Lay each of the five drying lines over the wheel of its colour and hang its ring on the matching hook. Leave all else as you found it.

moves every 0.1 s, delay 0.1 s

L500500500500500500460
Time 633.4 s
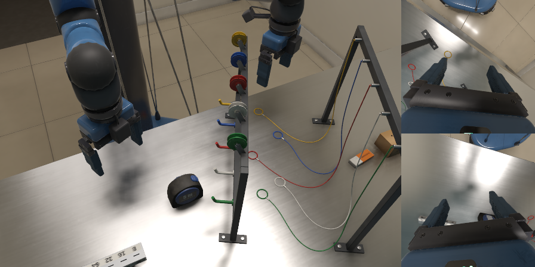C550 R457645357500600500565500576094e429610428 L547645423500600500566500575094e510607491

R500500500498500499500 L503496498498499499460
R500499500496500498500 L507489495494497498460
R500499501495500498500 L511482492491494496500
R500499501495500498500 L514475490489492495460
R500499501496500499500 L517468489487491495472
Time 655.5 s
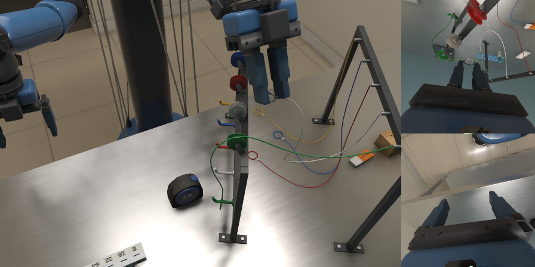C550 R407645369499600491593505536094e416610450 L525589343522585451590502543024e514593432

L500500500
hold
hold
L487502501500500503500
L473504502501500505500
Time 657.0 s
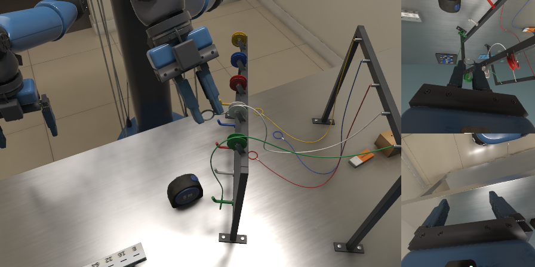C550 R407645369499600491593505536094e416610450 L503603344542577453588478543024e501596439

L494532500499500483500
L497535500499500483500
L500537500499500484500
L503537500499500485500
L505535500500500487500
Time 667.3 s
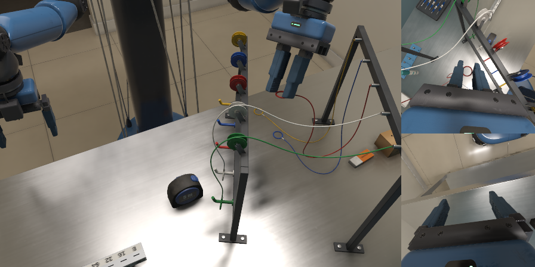C550 R407645369499600491593505536094e416610450 L534600360476581446425520563024e527602450

L476472498498492505500
L477483501499496504500
L486492501500498502500
hold
L500500501500500501500
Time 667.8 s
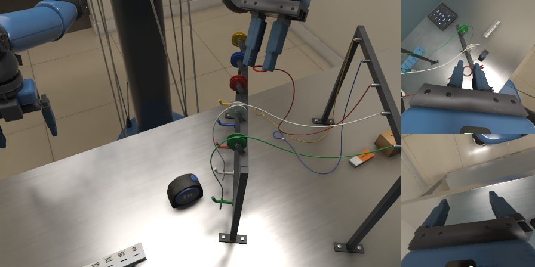C550 R407645369499600491593505536094e416610450 L523589360477578442418516554024e524601447

hold
hold
L487502501501501503500
L473504503502501505500
L467508503503500503500
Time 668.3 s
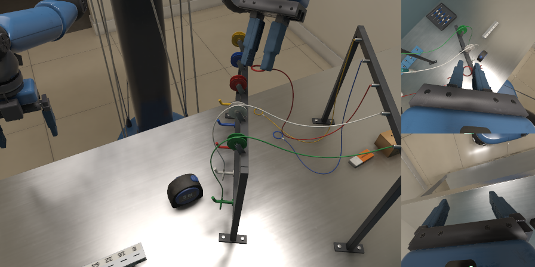C550 R407645369499600491593505536094e416610450 L521590360475578443418514555024e524602448

L467512503505500500500
L474515503505500494500
L482515502504500489500
L488515501503500487500
L491514501502500486500
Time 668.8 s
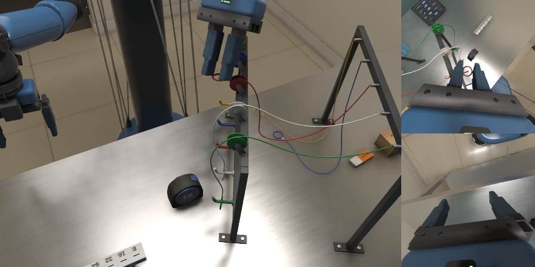C550 R407645369499600491593505536094e416610450 L505597361482584449419516556024e515603449

L492516501502499486500
L492520500503499485500
L493524500503499484500
L494528500502498483500
L495533500502498483500
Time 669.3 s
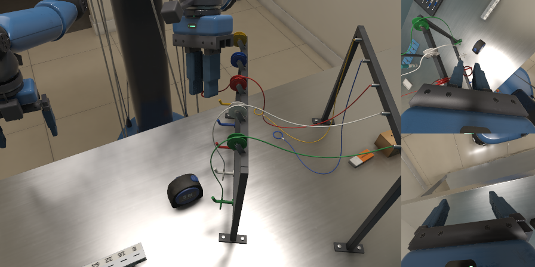C550 R407645369499600491593505536094e416610450 L501609361509588454426536556024e509604453

L497535500502498483500
L501537500502498483500
L504538500502498485500
L506537500501498487500
L508533500501499490500
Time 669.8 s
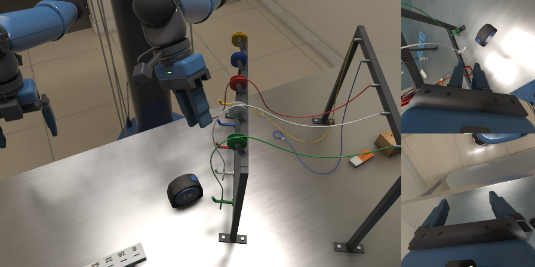C550 R407645369499600491593505536094e416610450 L501627361536584458437554555024e506605457

L510528500501499494500
L512522499500499497500
L512517499
L511513499
L510510500
